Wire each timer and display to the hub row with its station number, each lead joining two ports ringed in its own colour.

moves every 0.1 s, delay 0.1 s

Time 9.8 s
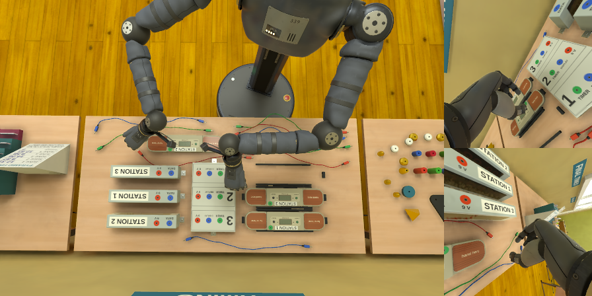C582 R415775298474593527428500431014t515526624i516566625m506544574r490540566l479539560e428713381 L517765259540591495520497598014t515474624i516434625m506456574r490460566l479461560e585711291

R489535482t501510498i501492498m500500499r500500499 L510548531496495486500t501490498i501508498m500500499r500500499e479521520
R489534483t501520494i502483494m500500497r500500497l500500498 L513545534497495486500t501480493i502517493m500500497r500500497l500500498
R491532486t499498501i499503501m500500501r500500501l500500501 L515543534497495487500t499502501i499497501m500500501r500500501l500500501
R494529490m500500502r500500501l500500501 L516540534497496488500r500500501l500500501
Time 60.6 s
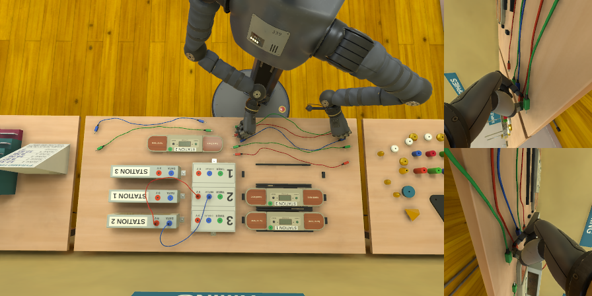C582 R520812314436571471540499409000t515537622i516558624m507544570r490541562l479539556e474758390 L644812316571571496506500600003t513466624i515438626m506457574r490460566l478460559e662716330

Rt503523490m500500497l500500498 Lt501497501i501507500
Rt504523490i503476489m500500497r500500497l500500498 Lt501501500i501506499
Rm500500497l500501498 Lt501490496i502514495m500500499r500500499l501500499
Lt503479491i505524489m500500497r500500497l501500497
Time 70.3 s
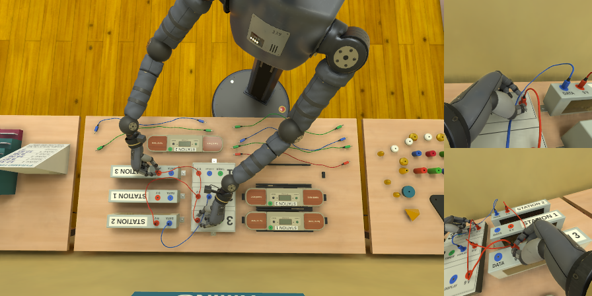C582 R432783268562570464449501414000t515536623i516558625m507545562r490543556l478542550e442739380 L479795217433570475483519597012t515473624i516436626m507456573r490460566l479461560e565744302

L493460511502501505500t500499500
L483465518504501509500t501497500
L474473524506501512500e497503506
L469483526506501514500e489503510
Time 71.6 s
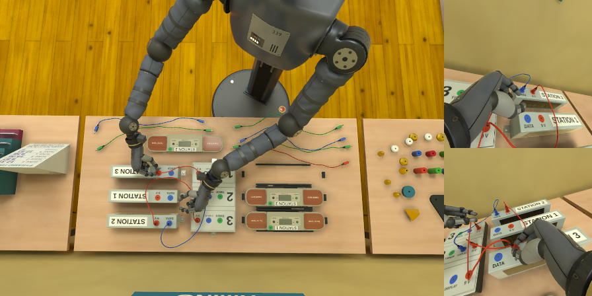C582 R432783268562570464449501414000t515536623i516558625m507545562r490543556l478542550e442739380 L461775234414550485483500598010t515471624i516436626m507456574r490460566l479461560e566748309

R505501495502500501500t501509497i501492497
R506501494502500502500t501508498i501493498
R506502495502500502500t501507498
R504503498i501493498
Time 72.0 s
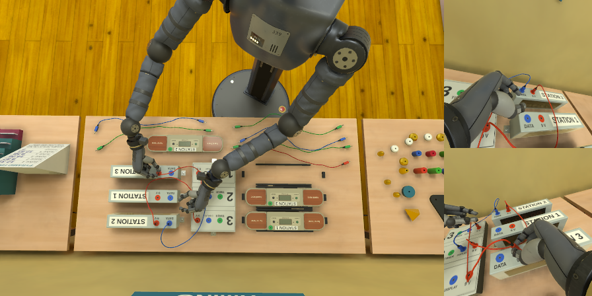C582 R433784266560572466449502414000t515536624i516558625m507545562r490543556l478542550e442739378 L461775234415550485483500599010t515471624i516436626m507456574r490460566l479461560e566748309

R501504500i501493498
R500505501t501506498
R500504500
R498503501
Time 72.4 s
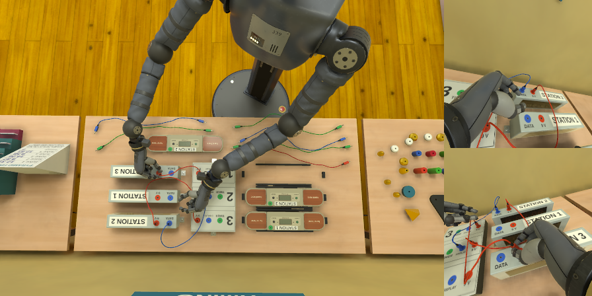C582 R434785266560573467449503414000t515536624i516559625m507545562r490543556l478542550e443739378 L461775234415550485483500599010t515471624i516436626m507456574r490460566l479461560e566748309

R496502503i501494498
R494502504t500508497i501492497
R494503504t500510497i501490497
R495503504t501512496i502489496
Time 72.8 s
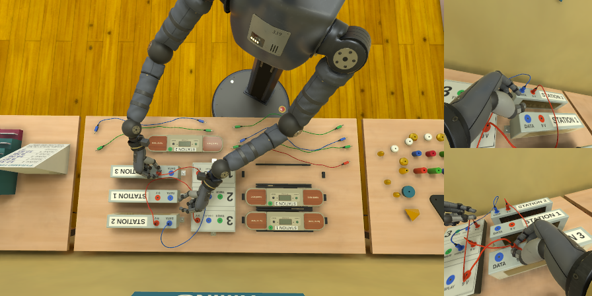C582 R433786266560573466449502414000t516536623i516558625m507545562r490543556l478542550e443739378 L462775234415550485483500599010t515471624i516436626m507456574r490460566l479461560e566748309

R496503504t500513495i502487495
R498504502t501515495i503485494
R500505500
hold
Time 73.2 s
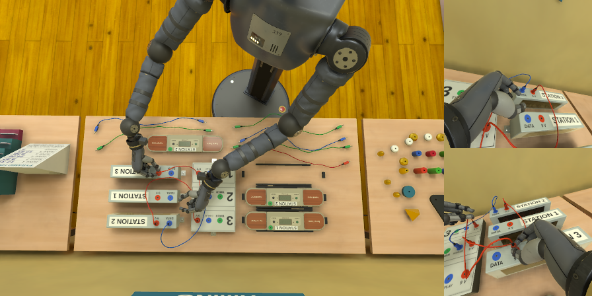C582 R432786267560573466449502414000t516537623i516558625m507545562r490543556l478542550e442739378 L462775234415550485483500599010t515471624i516436626m507456574r490460566l479461560e566748309

hold
Rt499515494
hold
Rt499519492i502482492
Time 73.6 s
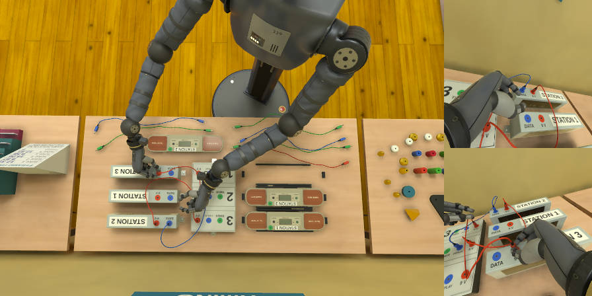C582 R432786267560573466449502414000t517537623i517558625m507545562r490543556l478542550e443739378 L462775235414550485483500599010t515471624i516436626m507456574r490460566l479461560e566748309

R499506501t500524489i503476488
R499507501t501525489i504475488
hold
R500506501
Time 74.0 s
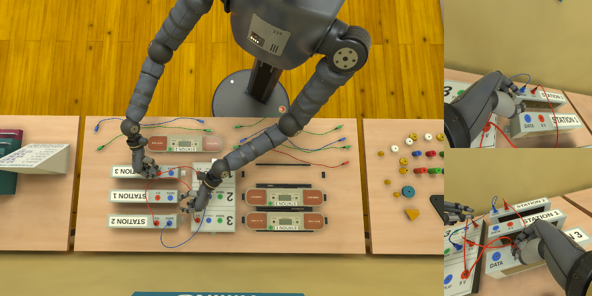C582 R432786267560573466449502414000t517537623i517558624m507545562r490543556l478542550e443739377 L462775235414550485483500599010t515471624i516436626m507456574r490460566l479461560e566748309

hold
Rt500525489
hold
R500507503498500502500
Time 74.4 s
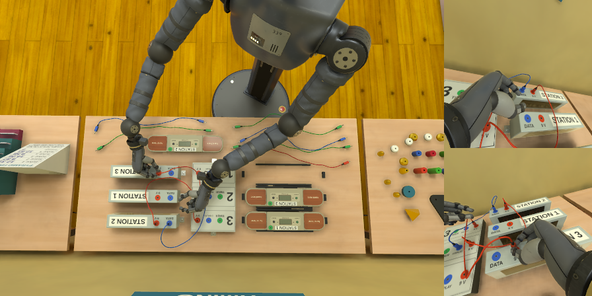C582 R432787267560573466449502414000t517537623i517558624m507545562r490543556l478542550e443739377 L462775235414550485483500599010t515471624i516436626m507456574r490460566l479461560e566748309

R500508505495500504500
hold
hold
hold
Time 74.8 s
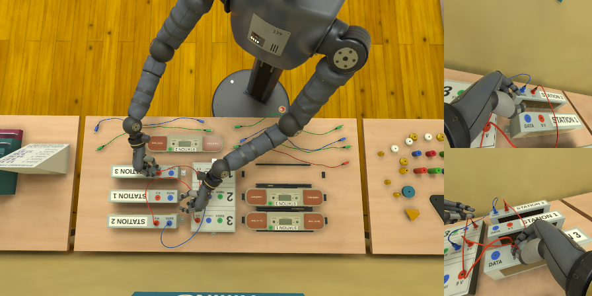C582 R432787268557573462449496414000t517537623i517558624m507545562r490543556l478542550e444741380 L462774235414550485483500599010t515471624i516436626m507456574r490460566l479461560e566748309

R501509502499500501500
R501511503498500502500
hold
hold
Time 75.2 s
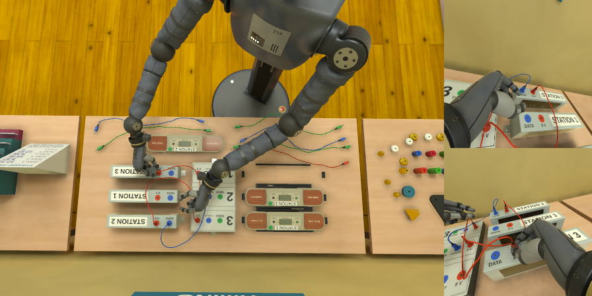C582 R432787268556572460448493415000t517537623i517558624m507545562r490543556l478542550e444741381 L462774235414550485483500599010t515471624i516436626m507456574r490460566l479461560e566748309

hold
R501512502
R502513502
R502513502t498525489i504475488
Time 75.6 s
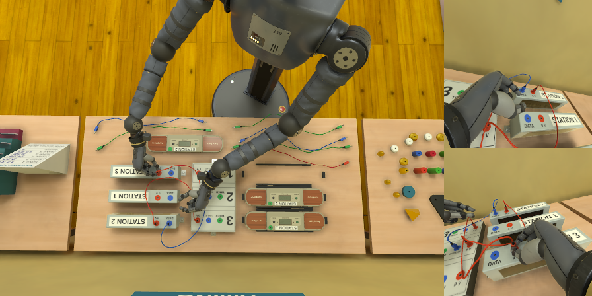C582 R432787268556572459448492415000t518537623i517558624m507545562r490543556l478542550e445742381 L462774235414550485483500599010t515471624i516436626m507456574r490460566l479461560e566748309

hold
hold
hold
R502514501
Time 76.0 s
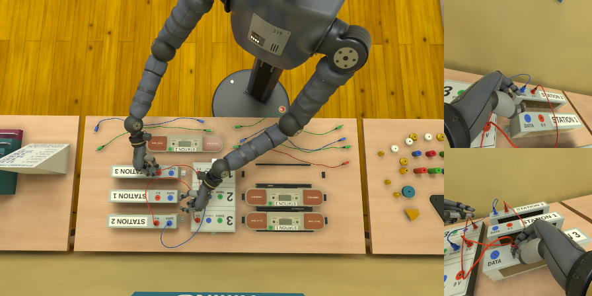C582 R432788268556572459448492415000t518537623i517558624m507545562r490543556l478542550e445742381 L462774235414550485483500599010t515471624i516436626m507456574r490460566l479461560e566748309

R502516500
R502514500t501525489
hold
hold
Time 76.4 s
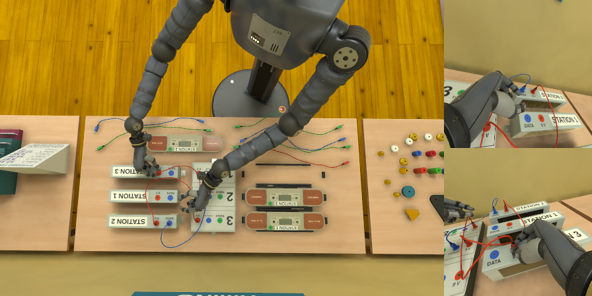C582 R432789267556572459448492415000t518538623i517558625m507545562r490543556l478542550e445742380 L462774235414550485483500599010t515471624i516436626m507456574r490460566l479461560e566748309

R502511501t500519492i503480491 L505502501501500498500
R502509502t500507498i501493498 L514503504501499495500
R504505501t498499500i496501500 L525503509502499492500
R506500500t496498500i492502500 L536502514503500490500e535508500
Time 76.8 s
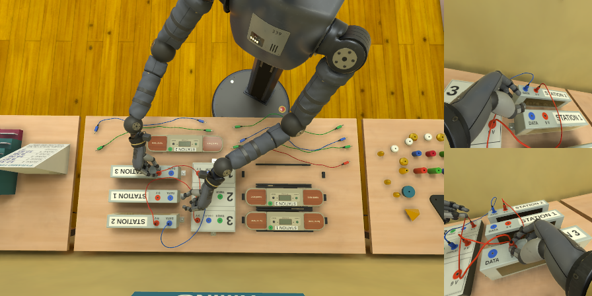C582 R431789268556572460448493415000t522537623i523559625m507545562r490543556l478542550e445742380 L466775236417554485482500598010t515471624i516436626m507456574r490460566l479461560e569749309

R504499500t497497500i497502499 L547504518503500487500e544506497
R501496500t499497500 L552505520504499485500e547503496
R499495501 L554505522505499484500e545501499
R497493503 L554505523504499484500e542500502
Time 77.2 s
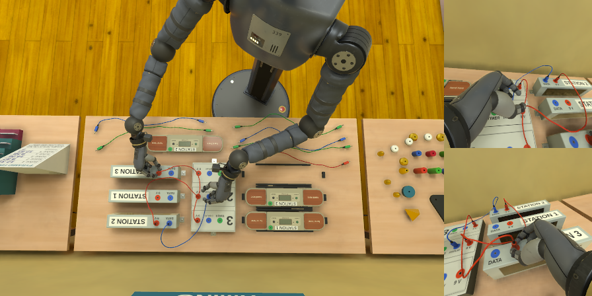C582 R432788268556573461449494414004t518534623i517563625m507545562r490543556l478542550e445742381 L487777244430570487480498598010t515471624i516436626m507456574r490460566l479461560e587752309

R495488504i500499500 L554506522504499484500
R494481505i500498500 L554506522505499484500
R498470505500499502500e485491513 L554506521505499484500
R504464506500498504500t499497500i499500500m500499505r500499502l500499501 L555507521504499483500
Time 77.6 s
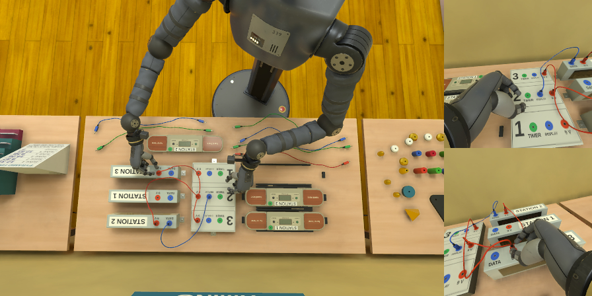C582 R430782270556573461449493414004t518534623i517561625m507545562r490543556l478542550e442741383 L512780255449586492478496597010t515471624i516436626m507456574r490460566l479461560e604752311

R516466508500496508500t498497501i499502501m500498507r500498506l500498505 L555507521504499483500e535490503
R528473511501494512500t498497501i499502501m500498508r500499504l500498504 L554507521505499484500e535488502
R539485513502492516500t498498501i499502500m500498504r500499503l501499506 L554507521504499484500e533488504
R546498515502490520500m500500502r500498504 L555508521504499483500e532487505
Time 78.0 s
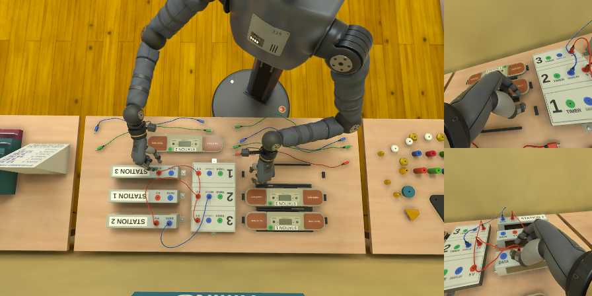C582 R439768274547581465456487411007t516531624i516563626m507542570r490541560l478540555e436737391 L536784265472596497476496597010t515471624i516436626m507456574r490460566l479461560e620748313

R551509517501489521500m500500502l501500504 L554508521505499483500
R552514517501489522500 L554508520505499484500
R552516517502489522500m499501502r500500502 L554508520504499484500
R551516517502489522500r500501501 L554508521504499483500
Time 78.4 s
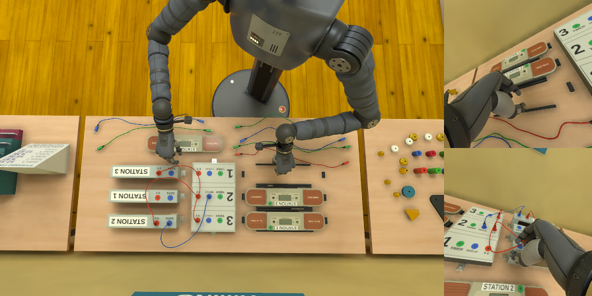C582 R460773282523594473477478405008t515530624i515564625m507542572r490539564l479539559e440742397 L561787275496600503474496596010t515471624i516436626m507456574r490460566l479461560e634741316

R551517517502489522500m500501501r500501501 L554508521504499483500e527478504
R551518517502490522500m500501501r500501501 L554508521504498484500e526476502
R551518517501490522500 L553508521504498484500
R551518518501489522500 L553508521505499484500
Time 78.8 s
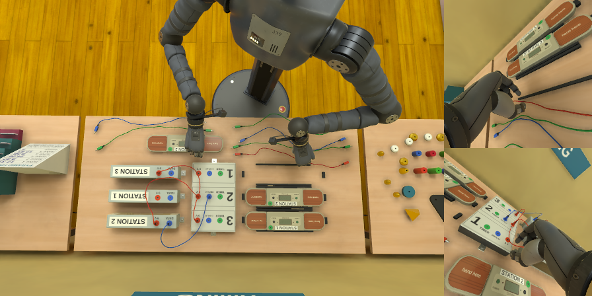C582 R482781290494597477501477403009t515530624i515564625m506543574r490540566l479539559e450749398 L586791284520597509471497596010t515471624i516436626m507456574r490460566l479461560e647732318

R551518518502489523500 L553508521505499484500
R551518518502489523500 L553509521504499484500
R551518518502490522500 L554509522504499483500
R551519519502490521500 L554509521504499483500
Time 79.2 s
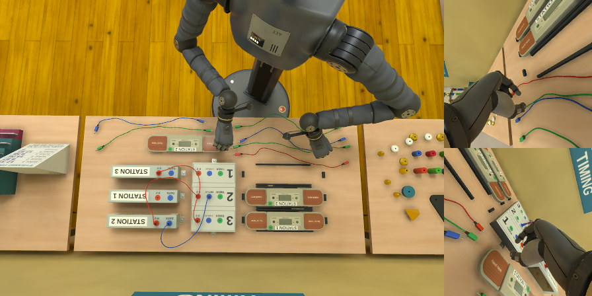C582 R503789298465591475524483404009t515530624i515564625m506544574r490540566l479539559e464755397 L611794294543589516469498595010t515471624i516436626m507456574r490460566l479461560e656721320

R549519518501490521500e531508494 L551510521504499484500e509483500
R545520517501490520500 L548511520504499485500
R537519513501492516500 L539511516503499488500
R527517510501494512500 L529511512503499491500
